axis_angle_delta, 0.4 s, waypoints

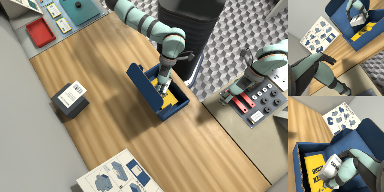R 522 39 119, 1 -1 -100, 100 -4 1, 66, tips 12 0 105, 17 79 106, 3 79 105. L 464 300 132, 0 -1 -100, -94 35 0, 80, tips 13 7 104, 18 -86 105, 4 -86 105. Base. Camera 809 114 841, -27 -17 -95, -40 92 -5

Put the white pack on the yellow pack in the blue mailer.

right position: 0.5 0.0 -5.7; rotation: 0.65 -0.75 0.14 0.7; gripper: 5.1; thumb: 0.2 2.2 -0.1; index: 0.0 -1.4 0.1; middle: 0.0 -0.8 0.0
left position: 0.0 0.0 0.0; gripper: 8.1; thumb: 0.0 0.1 0.0; index: 0.0 0.0 0.0; middle: 0.0 0.0 0.0
base: 0.0 0.0 0.0
